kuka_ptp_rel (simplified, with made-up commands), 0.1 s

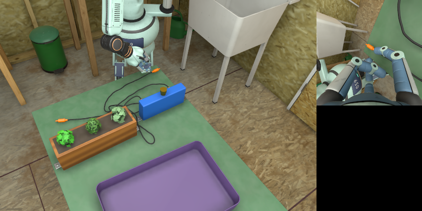R joints 7 30 114 42 62 29, 343 100 883, -30 62 -72, 25 -68 -69, 31, tips 0 28 102, 18 11 146, -19 10 146. Torso joints 247. Base. Camera 1308 81 1723, -64 5 -77, 3 100 4

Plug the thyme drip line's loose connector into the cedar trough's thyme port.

PTP_REL {A1 -0.64, A2 0.85, A3 -0.29, A4 -1.67, A5 -0.32, A6 -2.17}
GRIP(31.6)
